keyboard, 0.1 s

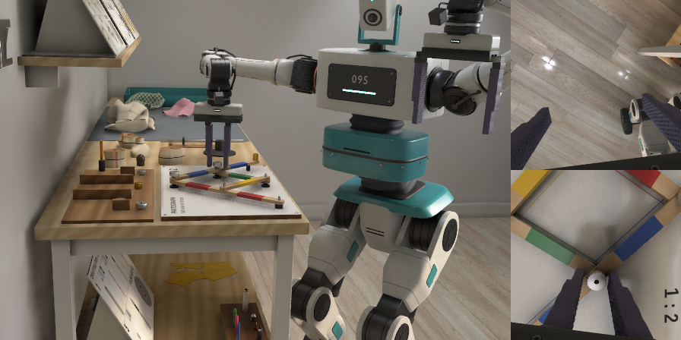R -92 396 1653, 0 100 0, -100 0 9, 34. L 380 179 1142, 0 100 0, -76 0 65, 128. Base. Camera 452, 1 24 97, 100 -3 0

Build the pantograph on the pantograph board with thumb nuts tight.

R> q11
